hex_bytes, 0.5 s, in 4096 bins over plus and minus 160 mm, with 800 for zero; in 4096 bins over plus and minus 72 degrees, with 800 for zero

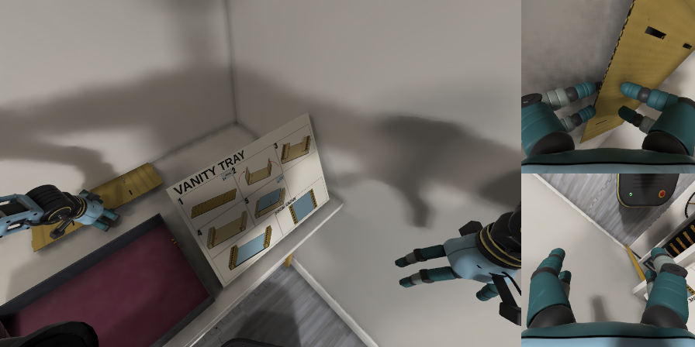R 341 447 130, 0 100 0, -99 0 17, 112, tips 19 -66 131, 19 66 131, -19 66 131, -19 -66 131. L -495 607 376, -13 88 46, -81 -37 46, 27, tips 18 21 109, 19 -22 109, -19 -24 110, -19 21 109. Base. Head 10 49. Camera 619, 0 75 66, 100 0 0

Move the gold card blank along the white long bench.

8047FC80080080080000080080080080080080080080080080080080079883A8248856EA9B2C178008008008008008008008147FF800800800800800800800800
